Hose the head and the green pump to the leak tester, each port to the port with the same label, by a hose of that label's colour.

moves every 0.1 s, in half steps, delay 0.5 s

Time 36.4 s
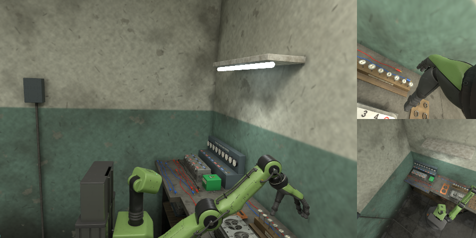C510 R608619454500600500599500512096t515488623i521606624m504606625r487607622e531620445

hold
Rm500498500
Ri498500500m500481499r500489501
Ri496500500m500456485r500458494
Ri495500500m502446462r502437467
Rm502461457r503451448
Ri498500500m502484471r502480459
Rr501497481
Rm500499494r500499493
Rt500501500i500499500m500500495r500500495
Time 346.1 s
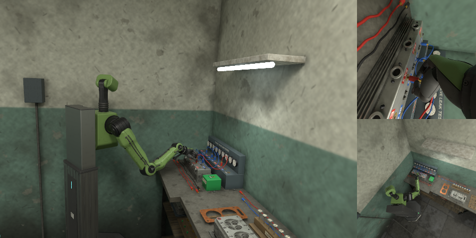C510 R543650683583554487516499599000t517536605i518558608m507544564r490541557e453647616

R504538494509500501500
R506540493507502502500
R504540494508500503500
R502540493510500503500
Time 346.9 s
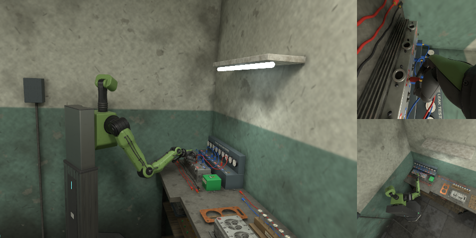C510 R542653683585552494517483597000t513537605i518559608m507545562r490543556e450649611

R509534496485500506500
R507532495495500504500
hold
hold
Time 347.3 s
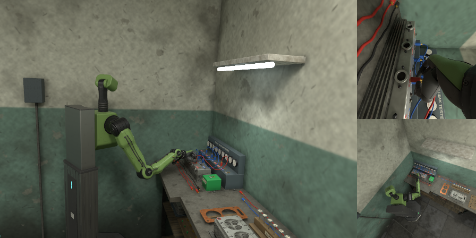C510 R542653683586552497516478596000t512537605i518559608m507545562r490543556e450649610

R503522497489500504500
R504512499480500508500
R503504501475500508500
R503496501479498506500
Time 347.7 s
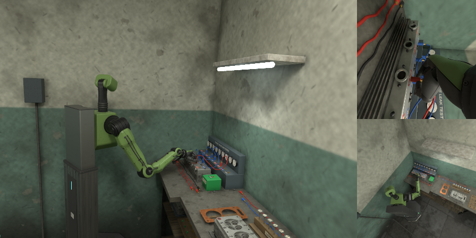C510 R542653683585552494516484597000t512537604i518559607m507545562r490543556e450649612

R503494501486498503500
R502492499
hold
hold
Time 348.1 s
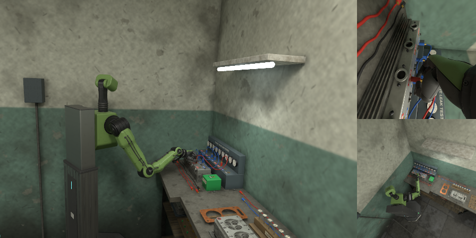C510 R542653683584554490517492598000t513537605i518558607m507545562r490543556e452648614

R500494500500500500500
hold
Rt502514492i503484491
Rt499500500i500499500
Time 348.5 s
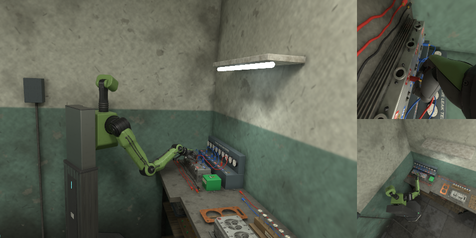C510 R542653683583555487516500599000t516537605i518558608m507545562r490543556e453647616

Rt500499500i500501500
Rt500498499i499503499
Rt499497499i499503499
Rt500493501i499507500m500499503r500499502
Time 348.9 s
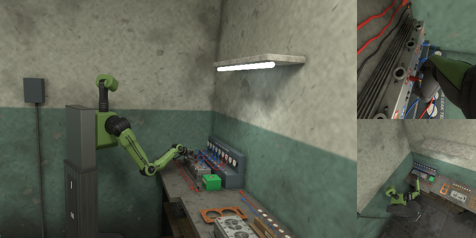C510 R543652683583554486516500599000t516536605i518558608m507545562r490543556e453647616

Rt500493501i499507500m500499506r500498506
Rt501496500r500497507
Ri500501500m500500506r500499506
Rt501500500m499500505r500500504
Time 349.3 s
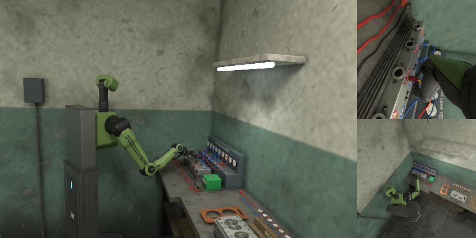C510 R543651683583554487516500599005t516533606i518561608m507545562r490543556e453647616

R496500500m499499505r500500503
R490498502
R482488503501498502500
R472478505
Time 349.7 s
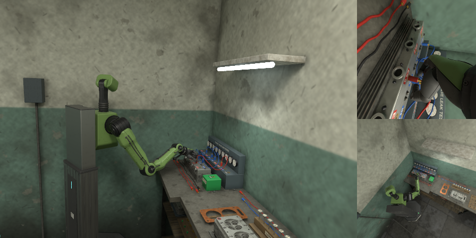C510 R543652683583554486516500599014t516527606i517568608m507544568r490540562e453647616

R462464508503498501500
R458454512506498504500
R450446520517502510500
R437444525534510521500
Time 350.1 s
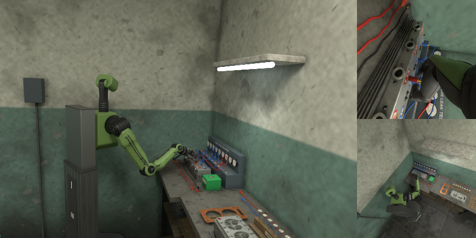C510 R541651683583555487516500599014t517526606i517568608m506543574r490540566e452647616

R438444516546518529500
R455448494551526531500
R486452458546534529500
R515454419540544525500
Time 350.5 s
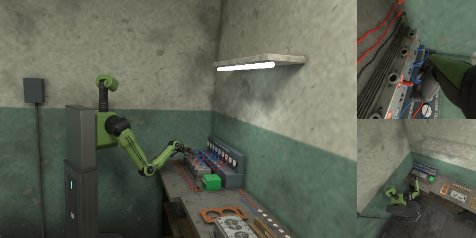C510 R534644685581557490515497599014t517527606i517568608m506543574r490540566e450648619

R535462402536550525500
R542480406536550525500
R538498427531544520500
R528504452525532514500
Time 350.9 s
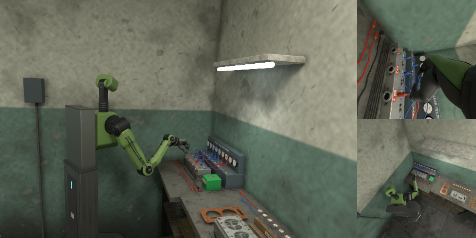C510 R522633687568573500532471590014t517527606i517568608m506543574r490540566e450648618

R518504474516520509500
hold
hold
R500500500
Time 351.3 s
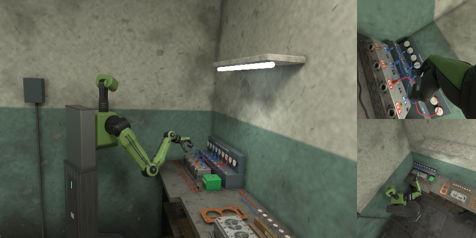C510 R528628669554584499564459564014t517527606i517568608m506543574r490540566e460643602

hold
B500500504
B500500515
B500500531
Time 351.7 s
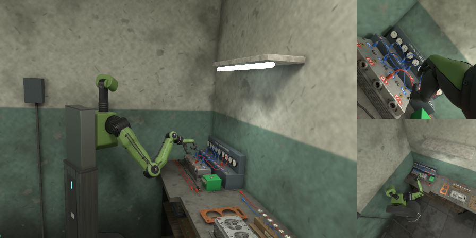C510 R531629664550587501574457552014t517527606i517568608m506543574r490540566e461642599

R500500504 B500500547
B500500560
R500500504500500500500 B500500570
B500500574
R498498501 B500500574
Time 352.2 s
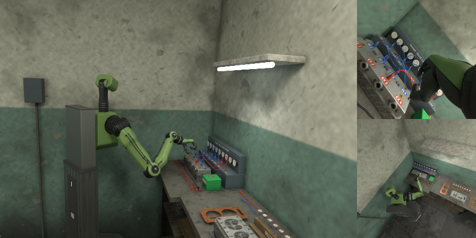C510 R530629668550587503572457554014t517527606i517568608m506543574r490540566e462642603

B500500570
B500500562
B500500551
B500500536
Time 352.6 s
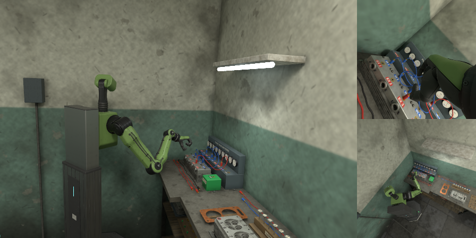C510 R519629696548587511562457566014t517527606i517568608m506543574r490540566e464642621

R501500497 B500500519
hold
R501500497
hold
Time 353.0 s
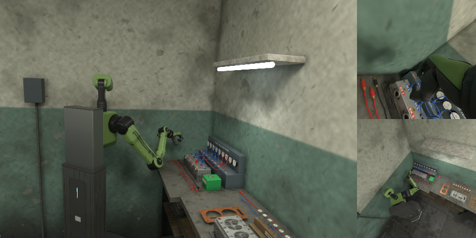C510 R502629724546587520548457576014t517527606i517568608m506543574r490540566e462642639

hold
hold
R501512502504508511500
R501528504510516524500
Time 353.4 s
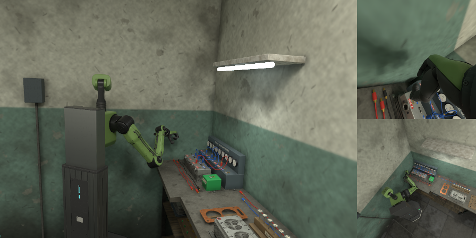C510 R497628730545587523544457579014t517527606i517568608m506543574r490540566e461642642

R498554507513524538500
R494572511516530545500
R494576511519534548500
R497568508518538546500
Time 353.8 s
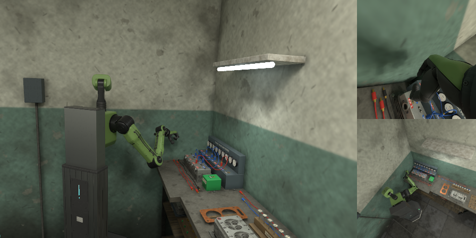C510 R497629730544587523545457578014t517527606i517568608m506543574r490540566e461642642

R501562502520540544500
R504560500519542542500
R508572499520542539500
R512582497518540536500
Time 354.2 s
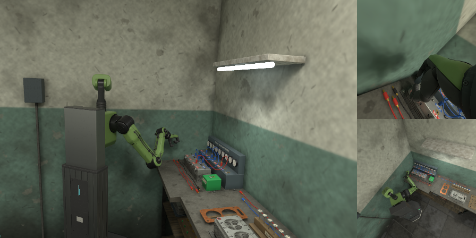C510 R496641732524594525569465564014t517527606i517568608m506543574r490540566e458644642

R509576494512528525500
R505554496505512513500
R501530497
R500510500
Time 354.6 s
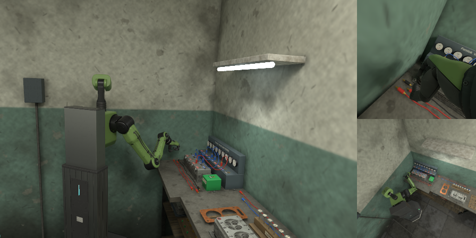C510 R495654733503594535591484537014t517527606i517568608m506543574r490540566e455646641

R500502500500500500500
hold
hold
hold
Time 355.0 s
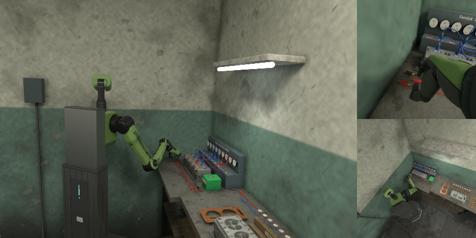C510 R496668733495591542598496521014t517527606i517568608m506543574r490540566e453648639

R496504517501498502500
R494512533501496504500
R492524540502496506500
R494536533502496506500
R495532519
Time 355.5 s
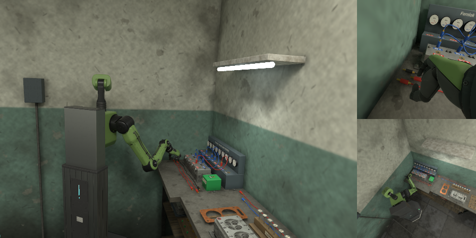C510 R496668733494591542598496521014t517527606i517568608m506543574r490540566e453648639

R498522505501498502500
R493510498
R483506496501498502500
R481506495
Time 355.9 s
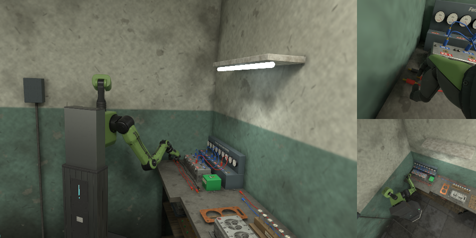C510 R495673740490590543597499523014t517527606i517568608m506543574r490540566e451648644

R481508495499498503500
R488506498
R493508498
hold
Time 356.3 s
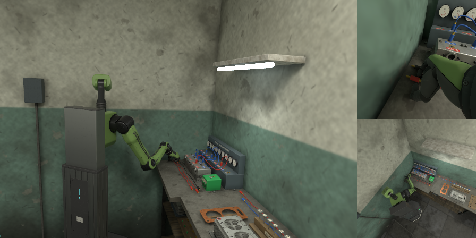C510 R493676740489590543597500525014t517527606i517568608m506543574r490540566e449649644

R498508501m501501501
hold
hold
R500510500
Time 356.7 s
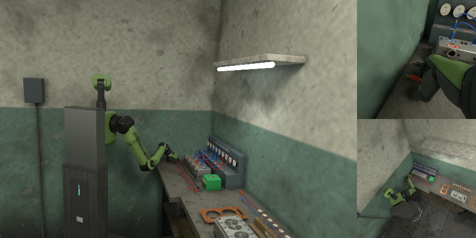C510 R490677739488590543597501526014t517527606i517568608m506543574r490540566e448649643

hold
hold
hold
Rt501502500i500498500
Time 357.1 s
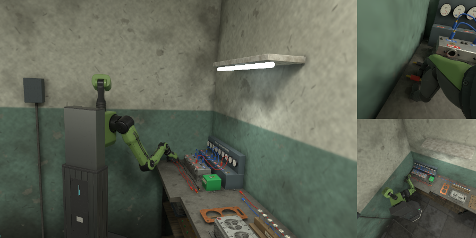C510 R490677739488590543597501526014t517527606i517567608m507544574r490540566e448650643

Rt500505500i500495500
hold
Ri501495500
Rt500502500i500495500
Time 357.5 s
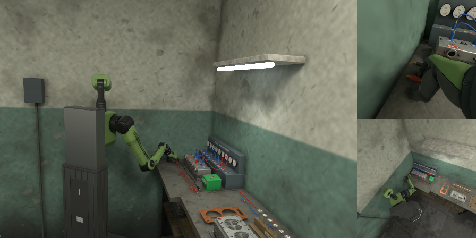C510 R491676739488590543597501526014t517527606i517567608m507544574r490540566e448650643

Ri500495500
Rt500502500i500495500
Rt500503500i500495500
Rt500501500i500499500
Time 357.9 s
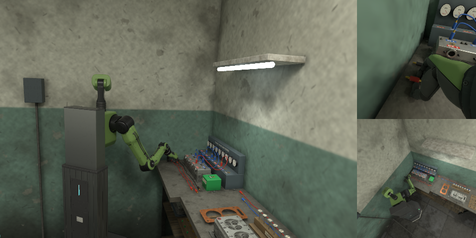C510 R491677739488590543597501526007t517531606i518562608m507544574r490540566e448650643

Rt501507496i502492495m500500499r500500499
Rt502517490i504484488m500500497r500500497
Rt504525483i506477481m500500497
Rt503525483m500500497r500500497
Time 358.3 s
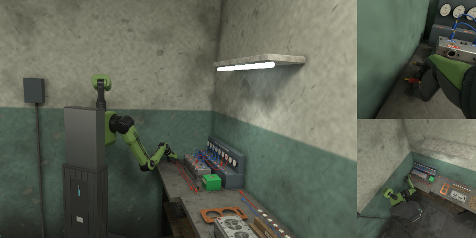C510 R491677739488590543597501526002t517533607i518557609m507544574r490540566e448650643

Rt503526482i506476481m500500497r500500497
Rm500500497
Rm500500497r500500497
hold
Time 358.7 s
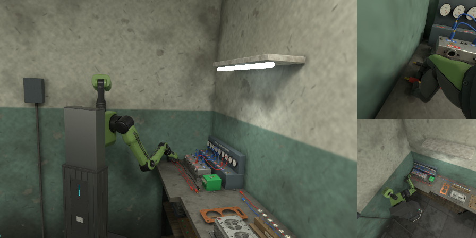C510 R491677739488590543597501526001t518534607i518557608m506543571r490540563e448650643

Rm500500497r500501497
hold
hold
R498492501t502524483m500501498r500501499
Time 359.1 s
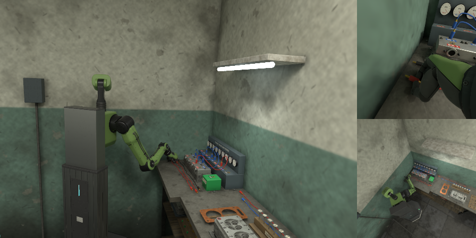C510 R491677739488590542597501526000t519535606i518557608m507543567r490540560e448650643

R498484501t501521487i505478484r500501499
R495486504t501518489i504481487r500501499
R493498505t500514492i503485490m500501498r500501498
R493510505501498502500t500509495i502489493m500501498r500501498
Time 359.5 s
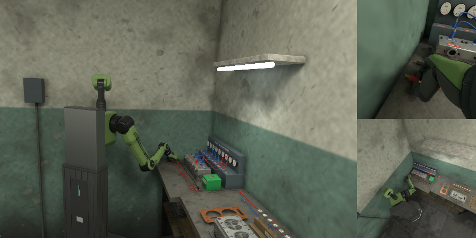C510 R490677739487590543597501526000t519535606i518557608m507543564r490541557e448650643

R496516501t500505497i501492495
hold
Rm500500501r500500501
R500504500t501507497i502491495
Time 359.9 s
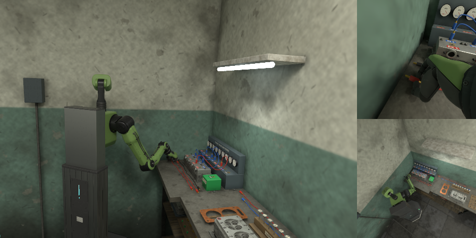C510 R489676740487590542597502526001t518535606i519557609m507545562r490543556e448650644

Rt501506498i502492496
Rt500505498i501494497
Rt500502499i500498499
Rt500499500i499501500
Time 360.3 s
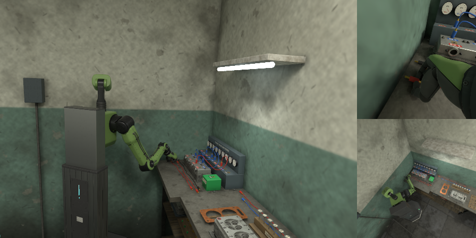C510 R489677740487589543596502526002t517534606i518557608m507545561r490543555e447650644

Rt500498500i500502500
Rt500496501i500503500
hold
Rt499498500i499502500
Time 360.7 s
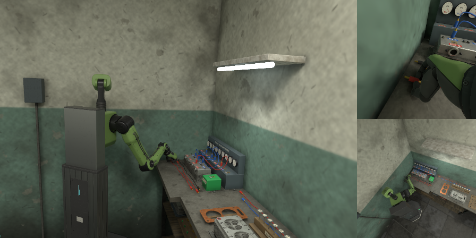C510 R489677740487589543596502526002t517534606i519557608m507545562r490543555e447650644

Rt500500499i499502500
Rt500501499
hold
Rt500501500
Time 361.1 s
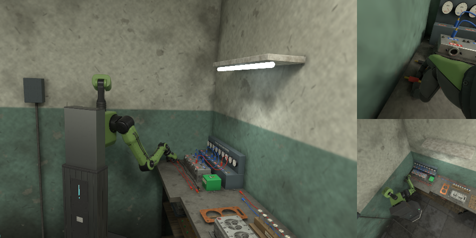C510 R489678740486590542596502526007t518530607i519560608m507545562r490543555e447650644

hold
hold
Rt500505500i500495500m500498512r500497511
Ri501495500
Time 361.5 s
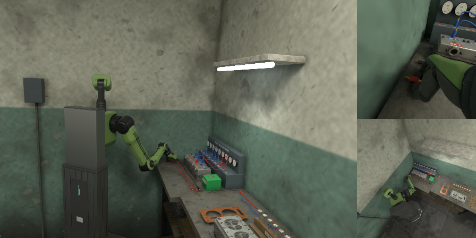C510 R489678740486590542596502526008t517530606i518561608m507545562r490543555e447650644

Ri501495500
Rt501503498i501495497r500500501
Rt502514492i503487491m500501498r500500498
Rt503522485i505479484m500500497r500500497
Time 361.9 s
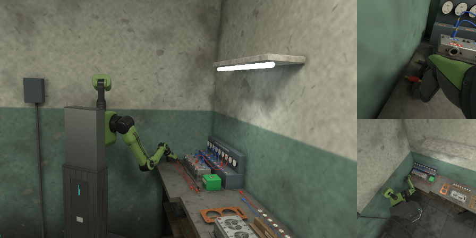C510 R489678740486590542596502526005t517532606i518560608m507544565r490542558e447650644

Rt503524484i505479484m500500497r500500497
Rt503523485i505479485m500500497r500500497
Rt502519489i504482489m500500497r500500497
Rt501514492i503485491m500500497r500500497
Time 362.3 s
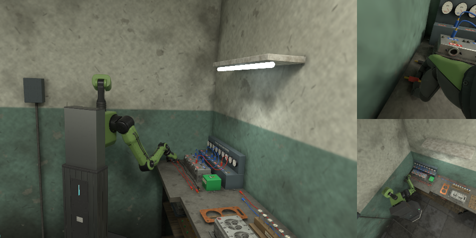C510 R489678740486590542596502526001t518534606i518558607m507543573r490540565e447650644

Rt501510494i502488494m500500497r500501497
R500496500m500500497r500501497
R500488500t501511494m500500497r500501497
R502470499499500498500
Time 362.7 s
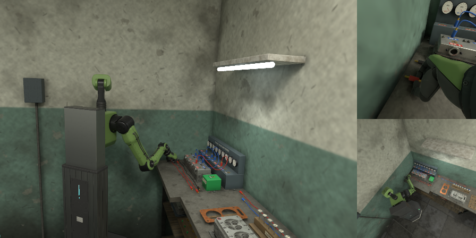C510 R489678740486590542596502526000t518536606i518558608m507544569r490540561e447650644

R509450494495498493500m500501498r500501499
R524426484488494485500
R542406470475488475500
R556398456466482468500
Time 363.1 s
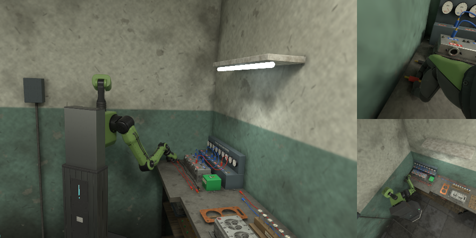C510 R489677740487590542597502526001t518535606i518557608m507544565r490541557e447650644

R564400449461480466500
R564400455462480468500r500501500
R561396474466482475500
R557410514481482479500
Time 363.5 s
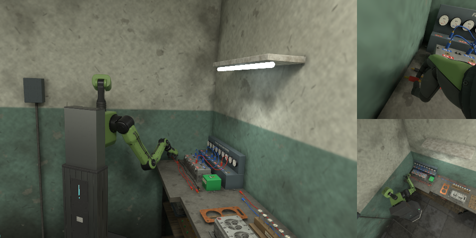C510 R494663736494594534595495530001t518535606i518557608m507544563r490542556e453646646

R553436563499480486500
R562466581500474483500t502513493i503488493
R581488563489466472500t502515491i503485491
R599502527476462462500t502518489i503483489
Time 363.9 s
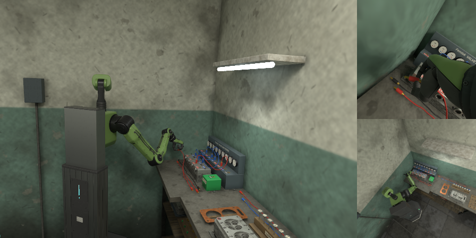C510 R507643727512599510588485546001t518535606i518557608m507545563r490543556e464637649

R606508497468464457500t503520487i504481487
R606508475463466455500t503522485i504479485
R605508461458468454500t503524483i505477483
R603508451454470456500i505478483
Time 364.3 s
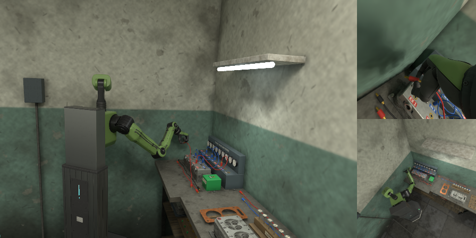C510 R521634740524597507575477562001t518535606i519557608m507545563r490543556e467628661

R601506445453472456500
R599508439453474458500
R597514436452476459500
R580522442458478465500
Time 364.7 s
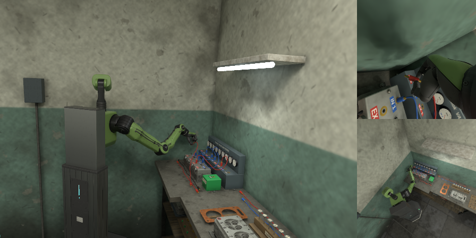C510 R544634736552585493550477584001t518535606i519557608m507545563r490543556e473623659

R552528458471486477500t502520487i504480486m500501499r500500499
R525526477485492489500t502518490i504482489
R511516489t501514493i503486492m500501499r500501499
R503506497497500499500
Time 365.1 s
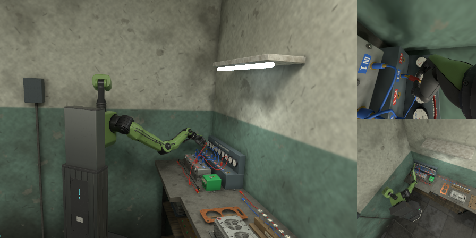C510 R565636723576561480529496596000t518535606i519557608m507545563r490543556e478619654

Rt502517490i504484490
R501502497t502519488i504482488r500499501
Rt503522486i505480486m500499501
Rt503524484i505478484
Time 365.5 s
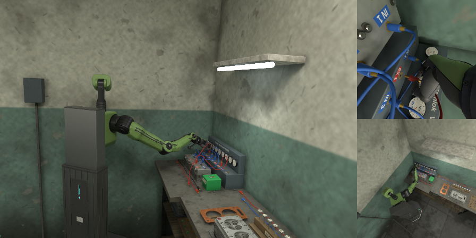C510 R573639718584549478522506597001t518535606i518557608m507546562r490543555e479619652

R504504500t504526482i506476482
R512510502500502504500
R512514504500504506500
R507514502500502504500
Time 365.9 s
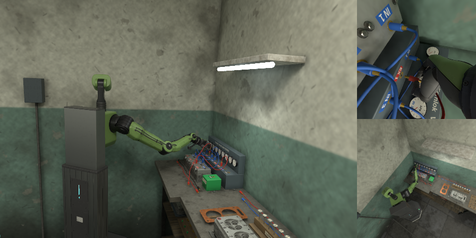C510 R573640718584549478522506597001t518535606i518557608m507546562r490543556e479619651

R506512498
R504512494
hold
hold
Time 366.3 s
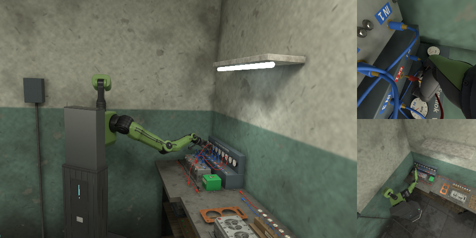C510 R574641718583551477523507597000t518536606i518557608m507545563r490543556e479618654

R504508494
hold
hold
R504504494
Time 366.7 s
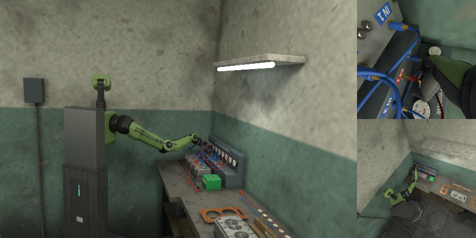C510 R574642719583552478522506597000t518536606i518557608m507545563r490543556e479618654

R504500494
R503498492
R504500490
R506502489498502501500
hold
R505506491
R503508492
